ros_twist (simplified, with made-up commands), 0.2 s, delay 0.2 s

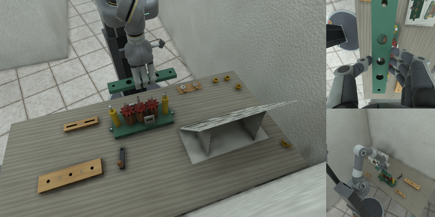R 483 -70 269, 2 0 -100, 99 -14 2, 44, tips 0 -34 175, 30 34 178, 0 34 178, -30 34 178. Base. Camera 976 -217 781, -50 25 -83, 45 89 0

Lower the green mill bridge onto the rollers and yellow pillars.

twist: {linear: {x: -0.012, y: -0.037, z: -0.032}, angular: {x: 0.01, y: -0.01, z: -0.02}}
gripper: {position: 0.030}
thumb: {thumb_x: 0.000, thumb_y: 0.000, thumb_z: 0.000}
index: {index_x: 0.000, index_y: 0.000, index_z: 0.000}
middle: {middle_x: 0.000, middle_y: 0.000, middle_z: 0.000}
ring: {ring_x: 0.000, ring_y: 0.000, ring_z: 0.000}
cmd_vel: {linear: {x: 0.000, y: 0.000}, angular: {z: 0.00}}
